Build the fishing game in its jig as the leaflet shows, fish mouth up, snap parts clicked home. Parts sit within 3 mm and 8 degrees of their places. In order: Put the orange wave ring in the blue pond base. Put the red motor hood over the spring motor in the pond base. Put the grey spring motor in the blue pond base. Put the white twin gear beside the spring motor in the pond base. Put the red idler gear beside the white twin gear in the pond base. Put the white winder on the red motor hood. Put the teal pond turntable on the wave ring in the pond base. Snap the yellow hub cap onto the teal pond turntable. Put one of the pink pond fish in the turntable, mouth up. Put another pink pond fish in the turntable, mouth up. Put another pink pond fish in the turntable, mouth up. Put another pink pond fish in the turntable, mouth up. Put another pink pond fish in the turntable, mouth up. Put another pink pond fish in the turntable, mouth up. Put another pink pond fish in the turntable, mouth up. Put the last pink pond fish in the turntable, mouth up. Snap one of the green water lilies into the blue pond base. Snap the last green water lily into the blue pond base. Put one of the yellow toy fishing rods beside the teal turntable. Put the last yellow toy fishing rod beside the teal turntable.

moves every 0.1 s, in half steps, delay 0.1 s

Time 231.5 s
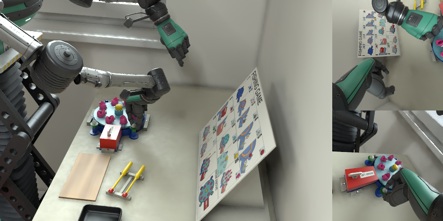C530 R485679530499600499444500583006t512529624i516558624m506544571r490541562l478540557e443600463 L517639570532589533453485587025t515481624i515426626m506456574r490460566l478461560e429600630

R500490500t502490500i499518501m500500502
R501486499i499514501m500500502r500500502l500500502
R500480497m500500502r500500502
R500466486
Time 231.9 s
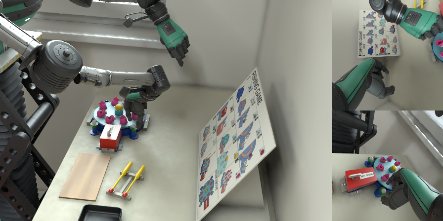C530 R485677530500600499444501583023t514520624i515573625m506544573r490541564l479540558e443600461 L517638570532589533453485587025t515481624i515426626m506456574r490460566l478461560e429600629

R498452470t501500501l501499501
R498444453
R497448441
R497460443
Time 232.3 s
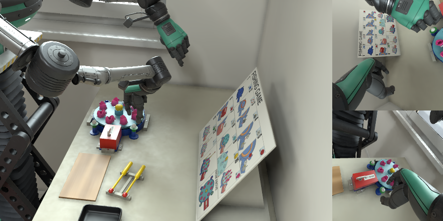C530 R484667523500600499444501583024t515519625i515574625m506544574r490541566l479539560e443597452 L517638570532589533453485587025t515481624i515426626m506456574r490460566l478461560e429600630

R498478459
R498492479
R500498492i500500501
hold
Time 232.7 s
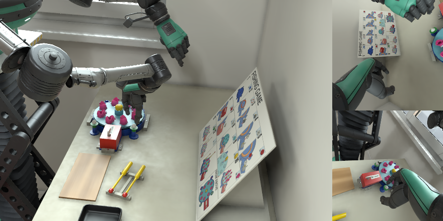C530 R484663515500600499444501583024t515520625i515574625m506544574r490541566l479539560e442595443 L517639570532589533453485587025t515481624i515426626m506456574r490460566l478461560e429600630

hold
hold
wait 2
B500500502
B500500504
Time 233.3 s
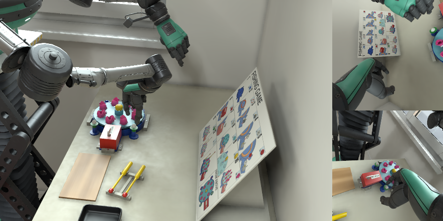C530 R484663515500600499444501583024t515520625i515575626m506544574r490541566l479539560e442594443 L517638570532589533453485587025t515481624i515426626m506456574r490460566l478461560e429600630

B500500506
B500500507
B500500509
B500500511
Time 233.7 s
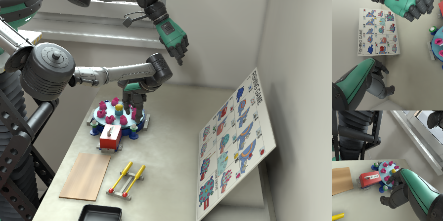C530 R484663516500600499443501582024t515520625i515575626m506544574r490541566l479539560e443594444 L516639572532589533451485586025t515481624i515426626m506456574r490460566l478461560e427600630

B500500513
B500500514
B500500515
B500500516
